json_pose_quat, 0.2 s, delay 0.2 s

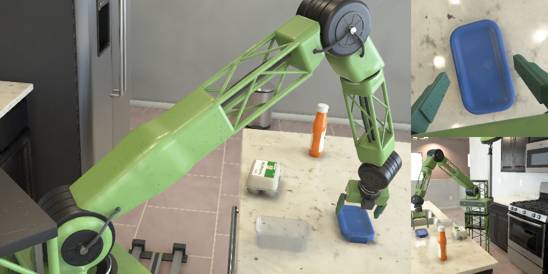R 925 -127 62, 34 34 -88, 70 -71 0, 104. Base. Camera -353 -825 911, 61 67 -42, 76 -65 6
{"arm": {"position": [0.925, -0.127, 0.062], "rotation": [0.095, -0.896, -0.368, -0.228], "gripper": 0.104}, "base": [0.000, 0.000, 0.000]}

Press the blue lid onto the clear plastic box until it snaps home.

{"arm": {"position": [0.929, -0.124, 0.030], "rotation": [0.095, -0.896, -0.369, -0.228]}}
